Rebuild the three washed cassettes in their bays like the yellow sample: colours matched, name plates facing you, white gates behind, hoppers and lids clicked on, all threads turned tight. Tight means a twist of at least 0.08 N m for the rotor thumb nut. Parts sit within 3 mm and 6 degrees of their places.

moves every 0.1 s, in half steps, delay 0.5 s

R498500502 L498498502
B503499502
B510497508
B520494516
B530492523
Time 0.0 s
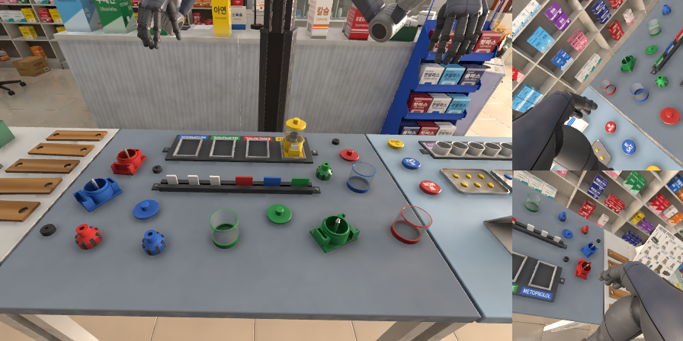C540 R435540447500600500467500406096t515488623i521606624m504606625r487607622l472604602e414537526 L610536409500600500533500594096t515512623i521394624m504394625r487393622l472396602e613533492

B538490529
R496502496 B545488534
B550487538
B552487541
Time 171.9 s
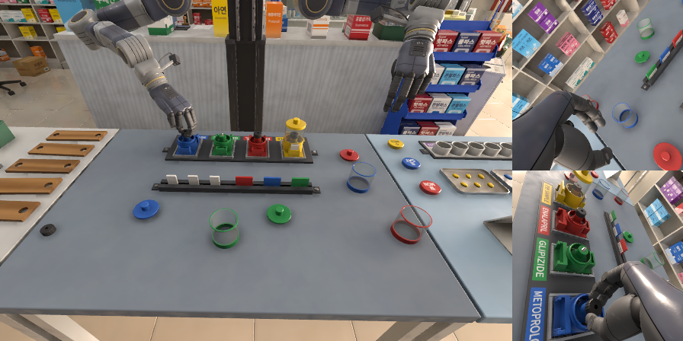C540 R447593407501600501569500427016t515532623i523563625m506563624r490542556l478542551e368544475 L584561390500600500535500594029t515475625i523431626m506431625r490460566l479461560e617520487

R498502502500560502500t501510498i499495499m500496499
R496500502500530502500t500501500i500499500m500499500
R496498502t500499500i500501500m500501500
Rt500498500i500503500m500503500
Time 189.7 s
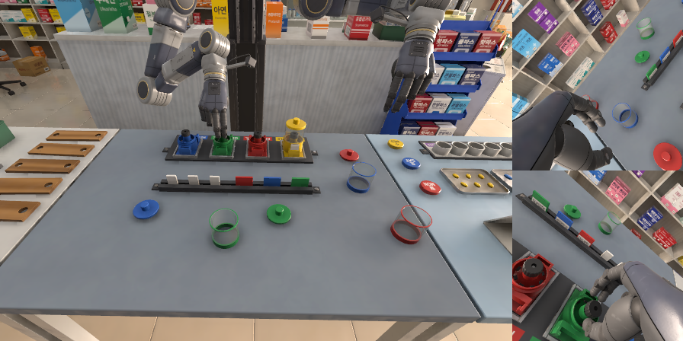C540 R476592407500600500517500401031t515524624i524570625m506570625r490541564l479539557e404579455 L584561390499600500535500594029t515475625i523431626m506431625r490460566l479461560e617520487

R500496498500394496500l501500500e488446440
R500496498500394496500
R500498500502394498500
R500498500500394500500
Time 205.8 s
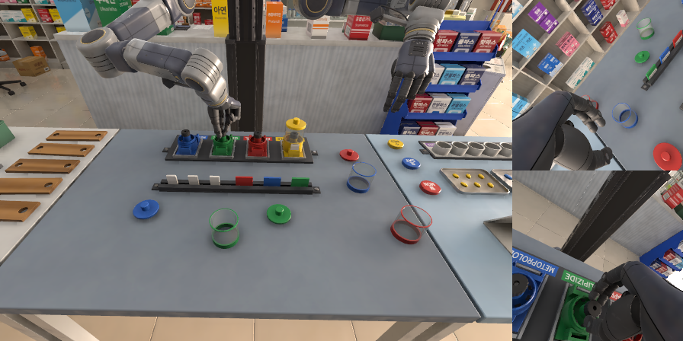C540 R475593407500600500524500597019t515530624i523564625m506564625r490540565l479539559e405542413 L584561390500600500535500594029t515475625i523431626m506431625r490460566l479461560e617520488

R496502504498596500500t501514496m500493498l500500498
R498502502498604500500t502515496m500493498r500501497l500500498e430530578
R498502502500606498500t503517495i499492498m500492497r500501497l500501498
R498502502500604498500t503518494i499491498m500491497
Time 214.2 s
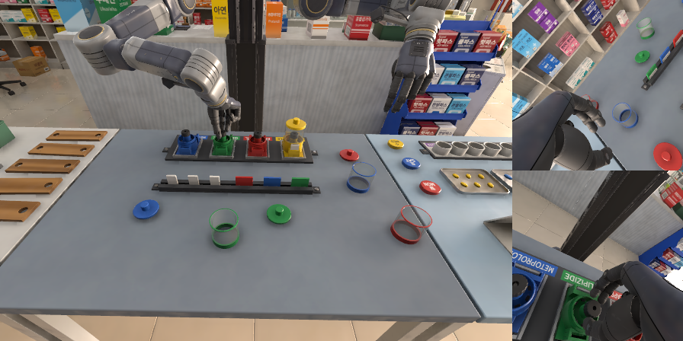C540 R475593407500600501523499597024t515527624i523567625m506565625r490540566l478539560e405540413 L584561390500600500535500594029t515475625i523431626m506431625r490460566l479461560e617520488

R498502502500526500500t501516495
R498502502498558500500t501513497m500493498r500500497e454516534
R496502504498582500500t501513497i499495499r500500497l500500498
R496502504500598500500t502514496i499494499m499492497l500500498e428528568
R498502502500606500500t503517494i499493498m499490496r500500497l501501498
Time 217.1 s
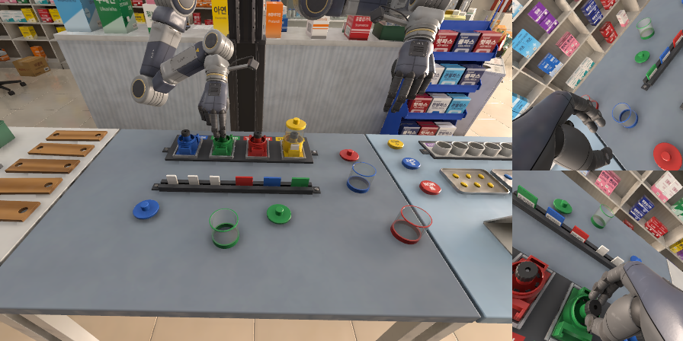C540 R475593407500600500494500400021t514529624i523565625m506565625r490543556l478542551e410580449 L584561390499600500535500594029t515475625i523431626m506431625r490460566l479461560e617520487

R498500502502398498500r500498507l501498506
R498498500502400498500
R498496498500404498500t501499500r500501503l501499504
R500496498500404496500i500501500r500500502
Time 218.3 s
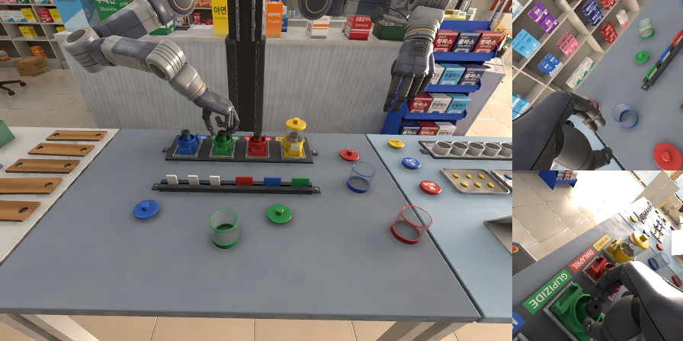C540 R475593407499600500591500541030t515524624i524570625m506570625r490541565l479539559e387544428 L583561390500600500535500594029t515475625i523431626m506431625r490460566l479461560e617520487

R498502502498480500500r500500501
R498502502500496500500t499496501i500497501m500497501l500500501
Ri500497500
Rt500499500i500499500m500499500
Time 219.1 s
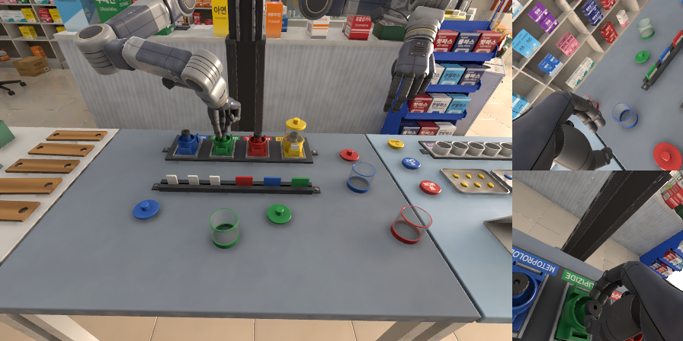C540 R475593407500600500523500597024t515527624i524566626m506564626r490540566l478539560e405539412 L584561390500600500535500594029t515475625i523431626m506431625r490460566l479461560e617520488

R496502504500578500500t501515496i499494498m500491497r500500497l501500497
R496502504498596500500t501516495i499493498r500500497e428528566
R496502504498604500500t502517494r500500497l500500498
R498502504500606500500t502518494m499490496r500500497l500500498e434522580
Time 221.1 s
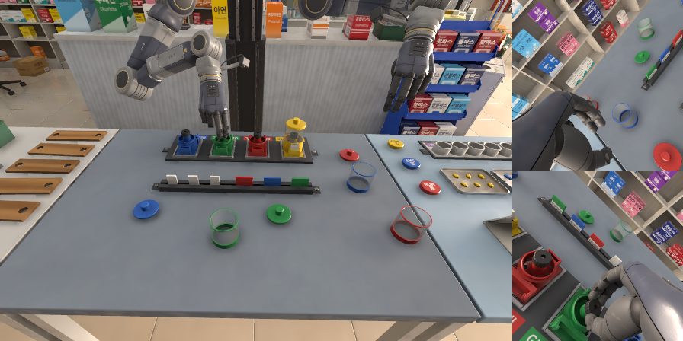C540 R475593407502600500504500400017t515531623i524563624m506562625r490543556l478542551e406578448 L584561390500600500535500594029t515475625i523431626m506431625r490460566l479461560e617520487

R496498502500440500500i500502500e424462510
R496500502500416500500t500498500m500503500r500499502l500499501
R496500502500400500500t500498500i500501500m500503500r500499504l501498505
R496500502500396500500l500499504
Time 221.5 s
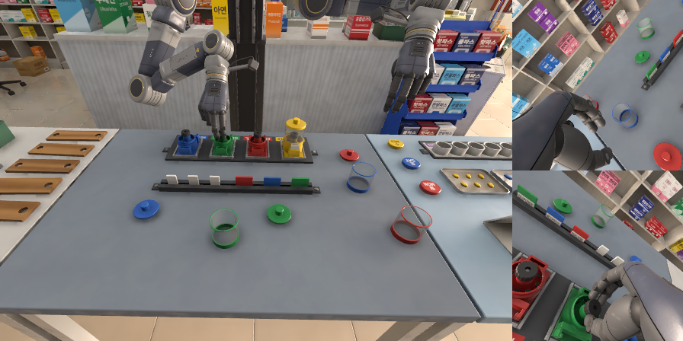C540 R475593407500600500492500400021t515528624i524565625m506564625r490543556l478542551e409579448 L584561390500600500535500594029t515475625i523431626m506431625r490460566l479461560e617520487

R498500502502398498500i500502500r500499506l501498504
R500498500502402498500l500499504
R500498498500406498500r500499505l501499504
R500498498500406498500r500500502e500454452
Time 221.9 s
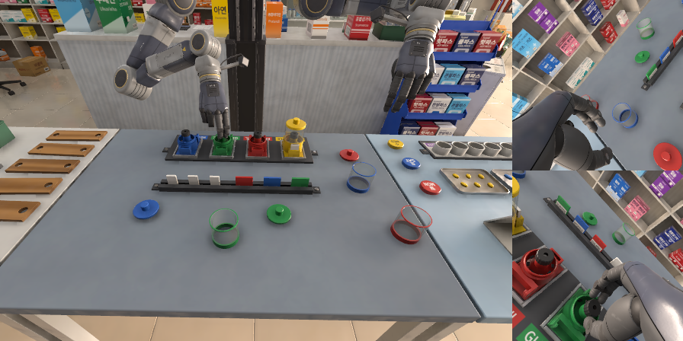C540 R475593407500600500542500409027t515526624i524568625m506568625r490542557l478541551e390567450 L584561390499600500535500594029t515475625i523431626m506431625r490460566l479461560e617520487

R500496498500406498500r500500502
R500496500500402498500
R502498502500398498500
R502500502500394498500l500500501e564482422
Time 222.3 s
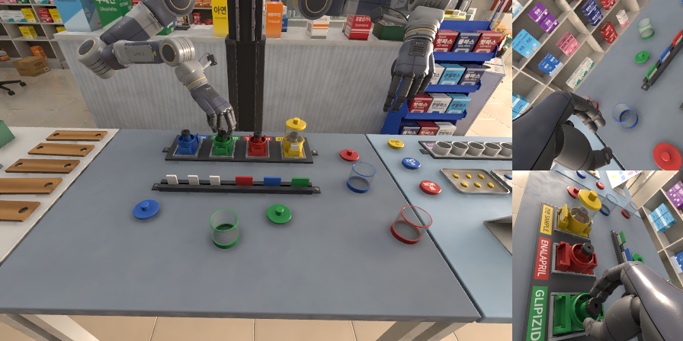C540 R475593407499600501593502463030t515525624i524569625m506570625r490541564l478539557e378547442 L583561390500600500535500594029t515475625i523431626m506431625r490460566l479461560e617520487

R502500502500394500500
R502498502500400500500i500501500e576476430
R500498502500416500500t501506499i500498500m500497499r500500499l500501499
R498500502500440500500t500503500i500497500m500495500r500499500l500501500
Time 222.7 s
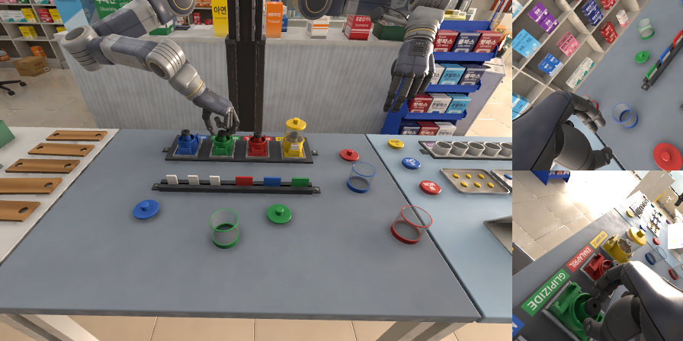C540 R475593407499600500594501535030t515525624i524570625m506570625r490540566l479539559e386544429 L583561390500600500535500594029t515475625i523431626m506431625r490460566l479461560e617520487

R498502502500472500500t500503501
Ri500497501m500496501
R498500502500500500500t500502500i500497500m500496500
R498500502t500504500i500496500r500501500
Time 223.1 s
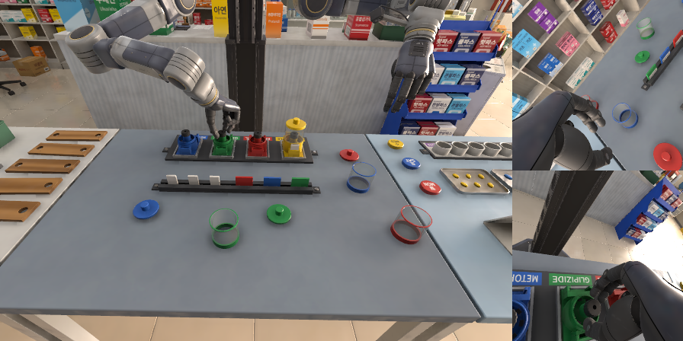C540 R475593407500600500542500591030t515525624i524570625m506570625r490541566l479539560e402539414 L584561390500600500535500594029t515475625i523431626m506431625r490460566l479461560e617520488

Rt500504499i500498499m500498499
Rt500509498i499497499m500497498r500500497l500500498
R498500502500512500500t501513496i499495498m500494497r500500497l501500497e490496504
R498502502500540500500t501517495i499493498m500492497r500500497
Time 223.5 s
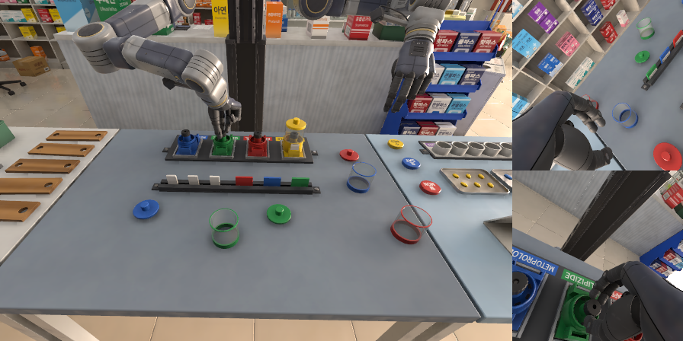C540 R475593407500600500524500597022t515528625i524566626m506564625r490540566l479540560e405538412 L584561390500600500535500594029t515475625i523431626m506431625r490460566l479461560e617520488

R496502502498566500500i499493498r500500497l501501498
R496502502498586500500t502518494i499491498m499491497r500500497l500500498e432522556
R496504502500596500500t504520493i498490497m499490496r500500497l500500498
R496506502500600498500t504523492i498489497m499489496r500500497l500500498e432520574
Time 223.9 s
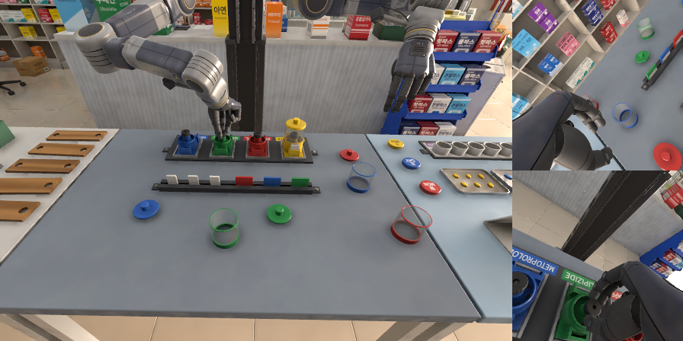C540 R475593407500600501527500596018t515530624i524564625m506563625r490540564l479540558e404538412 L584561390499600500535500594029t515475625i523431626m506431625r490460566l479461560e617520488

R496506504500600500500l500501498
R496506504500600500500r500501497l500501498
R498508504500598500500t504523491l500501498
R498508504500592500500
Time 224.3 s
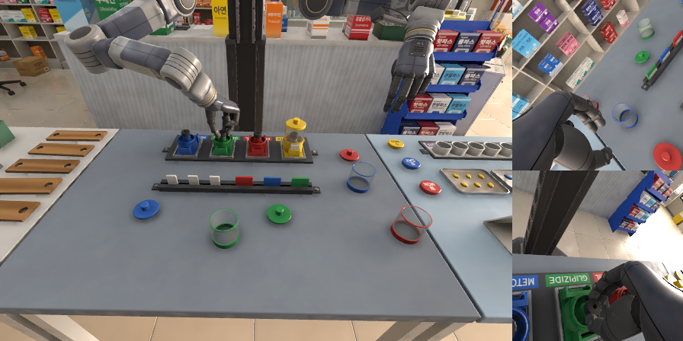C540 R475593407499600500577500563017t514531624i524564625m506562625r490540561l479540555e391543424 L584561390499600500535500594029t515475625i523431626m506431625r490460566l479461560e617520488

R496508504500588502500i498489496r499501499l500501498
R498510504500590502500
R498508504500592502500
R496506502500584500500r500502499
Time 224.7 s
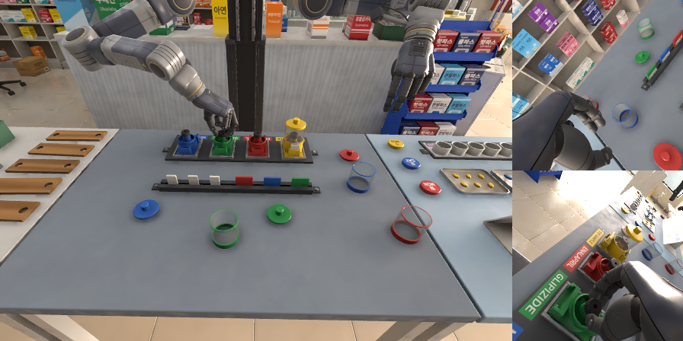C540 R475594407500600501600500492016t514531624i524564625m505561624r491541557l479541553e379546439 L584561390499600500535500594029t515475625i523431626m506431625r490460566l479461560e617520487

R496506502498568500500
R496506502500542502500
Rt507522492
hold
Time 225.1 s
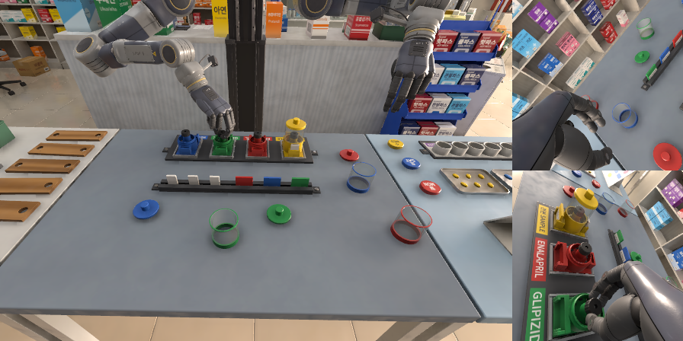C540 R475594407500600501572500431016t514532623i523564625m505561624r490542557l478542551e381557448 L584561390500600500535500594029t515475625i523431626m506431625r490460566l479461560e617520487

hold
R496506502500514502500
R498506502500528502500
R498506502500530502500
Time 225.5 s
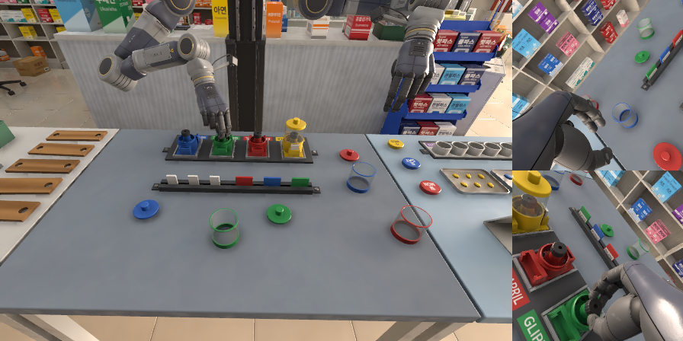C540 R475594407501600500546500411015t512532623i523563624m505562625r490543556l478542551e389566450 L584561390500600500535500594029t515475625i523431626m506431625r490460566l479461560e617520487

R496506502500526502500t509522492i498488497
R496506502500516502500
hold
hold
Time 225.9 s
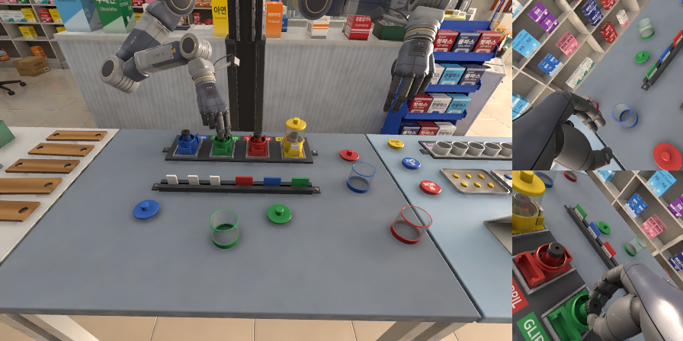C540 R475594407501600500537499407016t512532623i524563624m505562625r490543556l478542551e392569450 L584561390500600500535500594029t515475625i523431626m506431625r490460566l479461560e617520487

R496506502502516502500t508521493i498490496
R496506502502528502500
R496506502502530502500t508519494i498491497m500490496
R494506502500528502500
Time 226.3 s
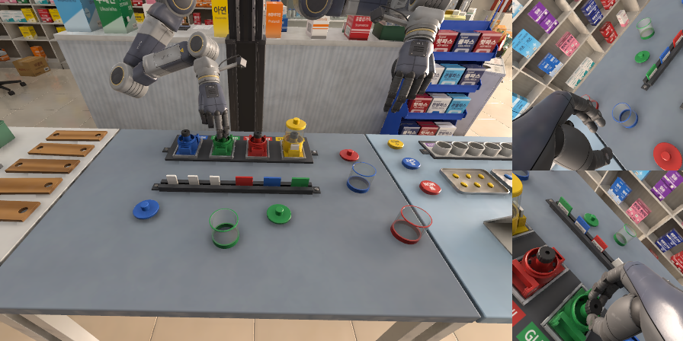C540 R475594407501600499525499403016t513532623i524563625m505562625r490543556l478542551e396572450 L584561390499600500535500594029t515475625i523431626m506431625r490460566l479461560e617520487

R494506502500518502500t509521492i498491497m500489495
hold
hold
Rt509522492i498490497m500488495
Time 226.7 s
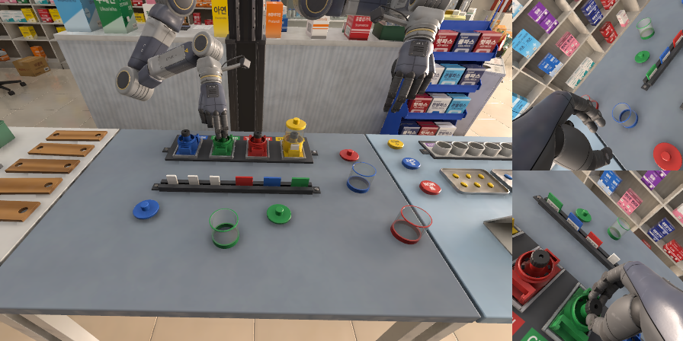C540 R475594407501600500510500401016t513531624i524562624m505562625r490543556l478542551e402576449 L584561390499600500535500594029t515475625i523431626m506431625r490460566l479461560e617520487

Rt507517495i498492498m500491497
R494502502t502506499i499498500m500497499
R494498502t500499500i500501500m499501500
R496496502t500498500i500502500m499502500
R498496502500496502500t501497500i500503500m500503500
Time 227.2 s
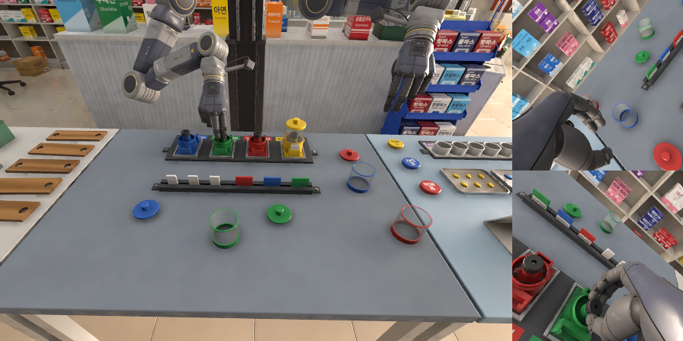C540 R475594407501600499503499400016t514532623i524562624m506563625r490543556l478542551e404577449 L584561390499600500535500594029t515475625i523431626m506431625r490460566l479461560e617520487

R500496502500470502500t501497500i500504500m500504500
R500496502500440500500
R498500502500418500500t501497500i500501500r500499502l500499501
R496500502500406500500i500501500m500501500r500498504l500498504
R496500502502400500500i500502500r500497505l501497504
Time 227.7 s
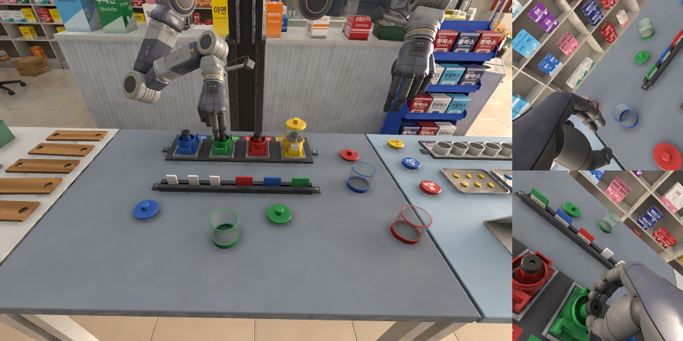C540 R475593407501600500503500400021t513529624i524564625m506565625r490543556l478542551e404577448 L584561390500600500535500594029t515475625i523431626m506431625r490460566l479461560e617520487

R498500500502400498500m501501500r500499506l501499505
R498498498500402498500t501499501
R500496498500406498500t501501501i500499501m500498500r500500505l500500504
R502496498500418496500t501505499i499499500m500497499r500500503
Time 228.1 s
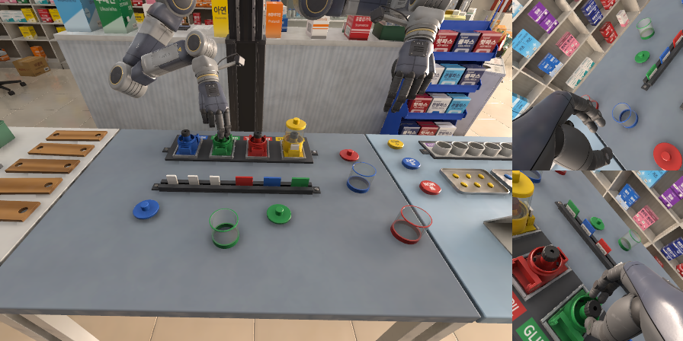C540 R475593407499600500550500413027t514526624i524567625m506569625r490542557l478541551e387565450 L584561390499600500535500594029t515475625i523431626m506431625r490460566l479461560e617520487

R502496500500434496500t500502500m500498500
R500498502500460498500i500499500r500500501
hold
hold
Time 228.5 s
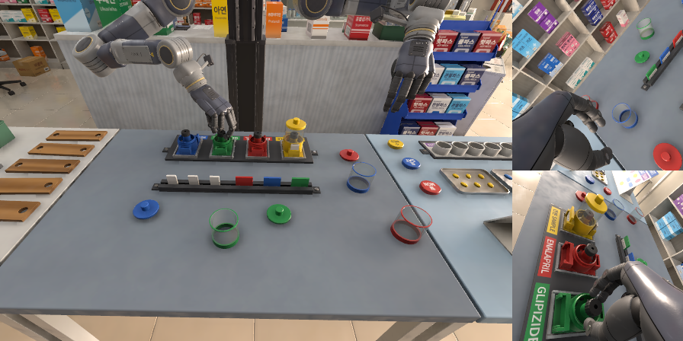C540 R474593407498600500596502471030t515524624i524569625m506570625r490541563l479540557e378546441 L583561390500600500535500594029t515475625i523431626m506431625r490460566l479461560e617520487

Rt500503500i500497500m500497500
Rt500505500i500495500m500495500
Rt500505500i500495500m500495500
Rt500505498i500498499m500498499r500500499
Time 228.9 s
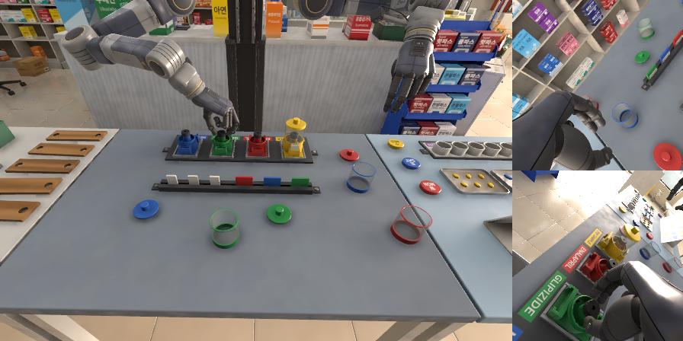C540 R475593407500600500599500511026t515526624i524568625m506567625r490541566l478539559e381544436 L584561390500600500535500594029t515475625i523431626m506431625r490460566l479461560e617520487

Rt501514495i499494498m500495497r500500497l501500498
Rt502522492i498490497m499491496
Rt503523492i498489497m499489496r500500497l501501497
R498502502i498488496m499489495r500500497
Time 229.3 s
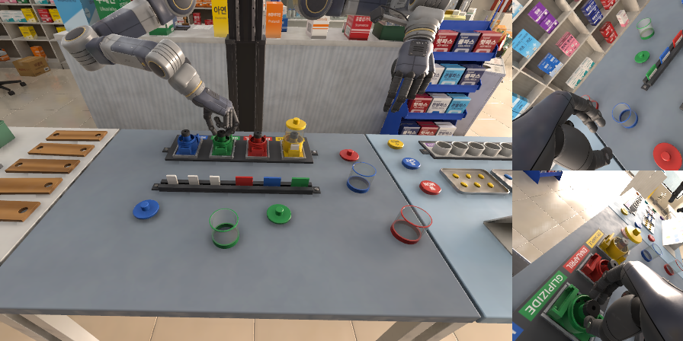C540 R475593407500600500599500511020t515529625i524565626m506564625r490540566l478539559e381545436 L584561390500600500535500594029t515475625i523431626m506431625r490460566l479461560e617520487

R498506502500502500500t503523492i498488496m500489495r500500497l500500498
R498508502500524500500r500500497l500500498
R498508502500550502500m500490496r500500497l500500498
R496510502500570502500
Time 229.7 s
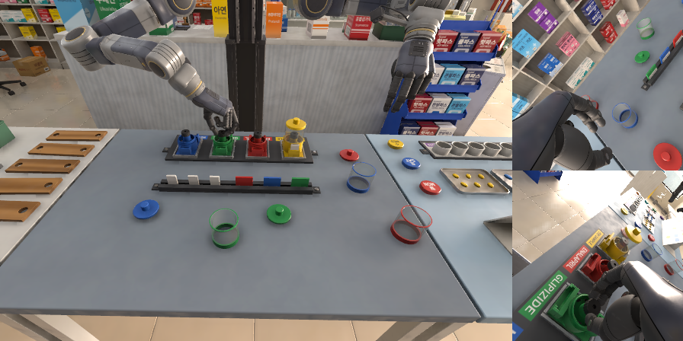C540 R475593407500600500599500511017t515532623i524564625m506563625r490540564l479539557e381545436 L584561390500600500535500594029t515475625i523431626m506431625r490460566l479461560e617520487

R496510500500582502500t507524492r500501497l500501498
R496508500500576500500
R496508500500560500500t511521493l500501498
R496506500500536500500t514520493r499501499
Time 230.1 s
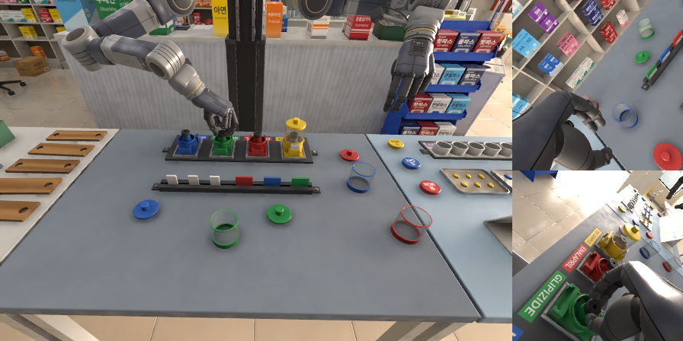C540 R475593407500600501600500498016t513532624i524563625m506563624r490540560l479540554e379546439 L584561390500600500535500594029t515475625i523431626m506431625r490460566l479461560e617520487

R498506500500516500500t516518494i497491497l500501499
Rt516517495i497490497m500491497r499501499
Rt515516495m500495498r500501499
R500504506t514514496m500497499
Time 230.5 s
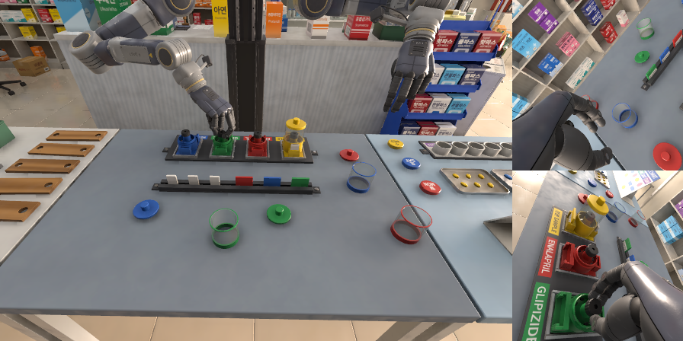C540 R475594407500600500585500447014t507534623i524562625m506563624r490541557l478541552e379553447 L584561390500600500535500594029t515475625i523431626m506431625r490460566l479461560e617520487

R502500508t514514496i498490497
R504494508t511511497i498492498m500497499
R504494506500500500500t503504499i499497499m500498499
R502496504t497500500i500501500m500500499
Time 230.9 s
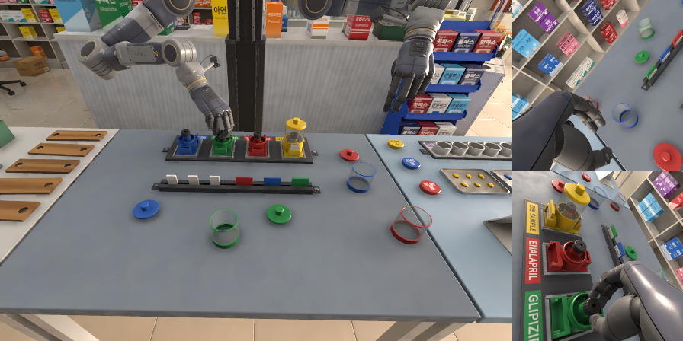C540 R474594406501600500578500438013t509534623i524564625m506559624r490542556l478542551e380555448 L583561390500600500535500594029t515475625i523431626m506431625r490460566l479461560e617520487

R500498504t498499500i500502500m500502500
R500496504t499498500i500503500m500503500
R498482502t500497499i500504500m500504500
R498468502t502495500m500506501r500499502l500500502
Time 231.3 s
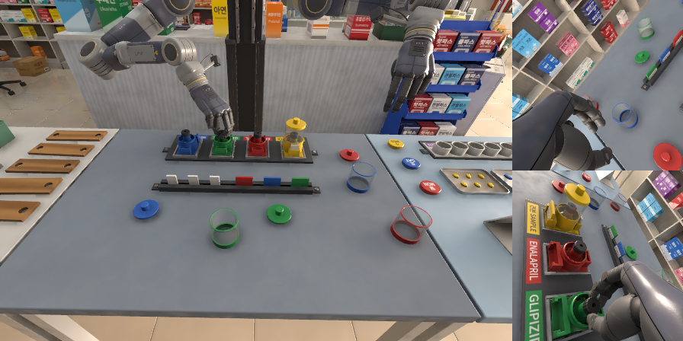C540 R475593407500600500578500438015t513533624i524565626m506560624r490543556l478542551e380555447 L583561390500600500535500594029t515475625i523431626m506431625r490460566l479461560e617520487

R498462502t503495501i500501500m500506501r500498506l501498505
R500462502t504496501m500504501r500499505l501497505
R500476502l501498505
R498492502r500500502l500500503
